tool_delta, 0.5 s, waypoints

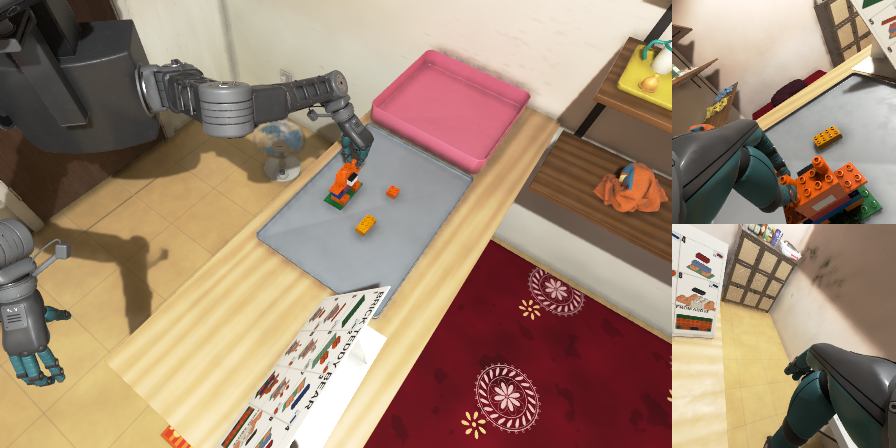R -470 770 220, 0 100 0, 21 0 -98, 96, tips 15 -12 123, 21 106 124, 4 106 125, -13 107 122. L 101 867 792, 1 100 -4, -83 3 56, 4, tips 15 -33 124, 16 -57 125, 6 -45 62, -10 -43 56. Base. Camera 1781, 5 83 55, 100 -5 0

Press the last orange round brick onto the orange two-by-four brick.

R500500500 L503502501500500500496t502485495i503517493m500500501r500500500
